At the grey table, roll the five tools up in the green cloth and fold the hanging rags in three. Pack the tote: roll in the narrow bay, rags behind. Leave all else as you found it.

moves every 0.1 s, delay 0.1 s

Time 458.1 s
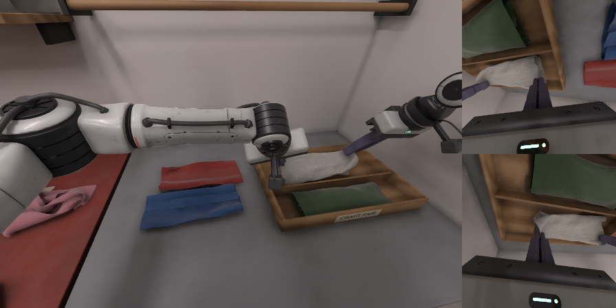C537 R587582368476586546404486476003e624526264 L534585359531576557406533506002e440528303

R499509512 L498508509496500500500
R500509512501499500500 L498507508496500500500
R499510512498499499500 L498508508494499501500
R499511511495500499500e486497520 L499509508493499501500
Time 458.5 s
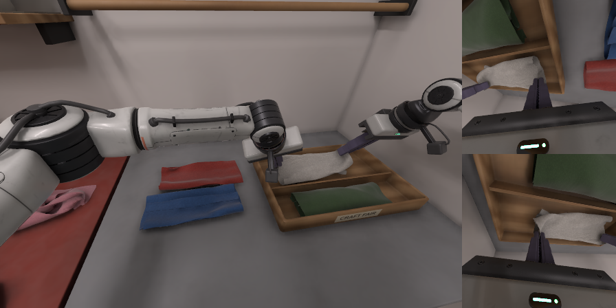C537 R586587373474586545404485475003e621528270 L533589363531581551406534503002e442532303

R500513511494501499500 L499510508492499500500
R500512510494500498500 L498509506492499500500
R500511508493500498500 L498507504493500499500
R500508506493501498500 L499505503493500499500
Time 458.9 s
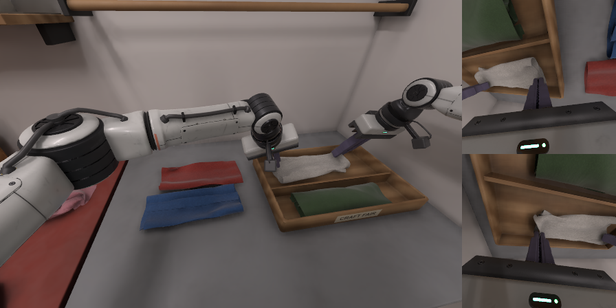C537 R586592377476590537404484476003e616528277 L533593365531585542406534499002e444534303

R500506504494501498500 L499505502494500500500
R501506503494500498500 L499504502495500500500
R500504502
L499501500498500500500
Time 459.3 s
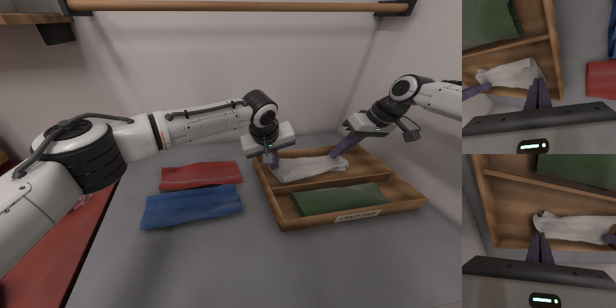C537 R586594379477593528404483478003e608528284 L533595366532588535407536496002e447536303

hold
hold
R498502499497500499500
R495504498493501499500
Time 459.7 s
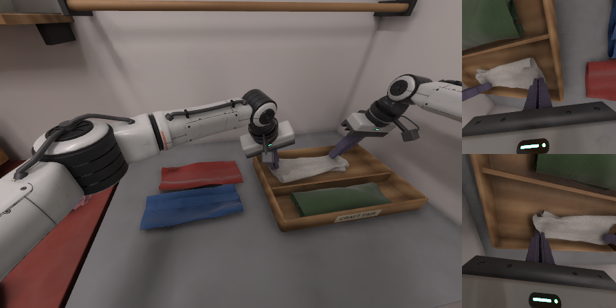C537 R585595379478593528404484478003e608528285 L533595366532588535407536496002e447536303

R494504498493501499500
R495503497495500499510
R496502498
hold
